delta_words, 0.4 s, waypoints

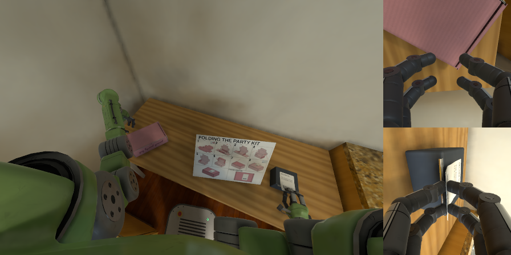R 527 759 125, 33 43 84, 16 -90 40, 0, tips 18 -7 146, 18 6 147, -18 6 147, -18 -6 147. L -421 681 500, 0 100 0, -49 -1 -87, 30, tips 19 23 147, 18 -23 146, -18 -23 147, -18 23 146. Base. Camera 852, 0 81 59, 100 0 0

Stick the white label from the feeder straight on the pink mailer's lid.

R right 4 up 51 away 10 tipaway 0t500508496i500486493m500486493r500514494 L near 1 tipaway 0t500500500i500500500m500500500r500500500 B500500500
